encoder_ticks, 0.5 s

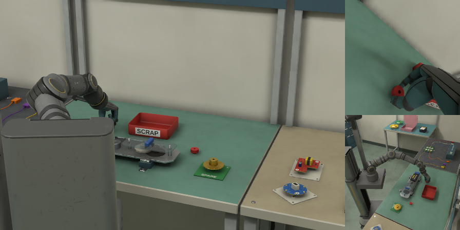R joints -29 65 -53 62 26 42 40, 668 -43 870, 0 0 -100, 70 -71 0, 11, tips 13 22 104, 13 54 105, 5 38 53. Torso joints 515. Base. Camera -1179 -163 1664, 92 -5 -38, -5 -100 0
1716,2793,1442,2758,2340,2522,2503,11,13,22,104,13,54,105,5,38,53,515,0,0,2048

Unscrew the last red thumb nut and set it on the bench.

1715,2798,1441,2759,2341,2518,2510,0,13,32,101,15,44,102,5,38,53,515,0,0,2048
